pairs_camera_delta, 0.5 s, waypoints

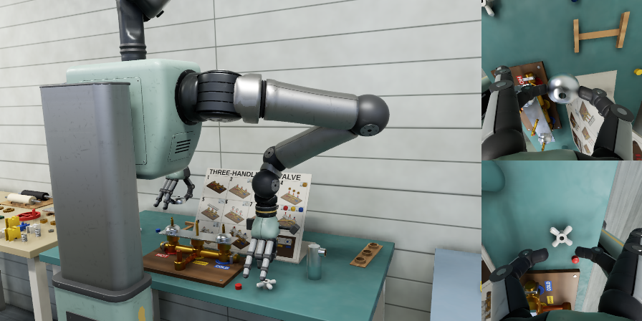R 74 296 1113, 2 99 12, -39 12 -91, 39, tips 0 -29 129, 23 102 130, 0 27 130, -23 103 129. L -232 151 1477, -1 99 14, 67 -10 73, 44, tips 0 33 134, 23 -85 142, 0 -28 136, -23 -79 145. Base. Camera 545, -4 -99 -17

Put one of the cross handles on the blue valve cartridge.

R: position x=+0 y=+1 z=+0 rotation rx=+0.0 ry=+0.1 rz=-0.1 grip=-1 thumb thumb_x=+0 thumb_y=+0 thumb_z=+0 index index_x=+0 index_y=+1 index_z=-1 middle middle_x=+0 middle_y=+0 middle_z=+0 ring ring_x=+0 ring_y=+0 ring_z=+0 | L: position x=+100 y=+2 z=-128 rotation rx=-1.1 ry=-12.8 rz=-0.8 grip=-15 thumb thumb_x=+0 thumb_y=-16 thumb_z=-5 index index_x=+0 index_y=-3 index_z=-2 middle middle_x=+0 middle_y=+23 middle_z=-10 ring ring_x=+0 ring_y=-1 ring_z=+0
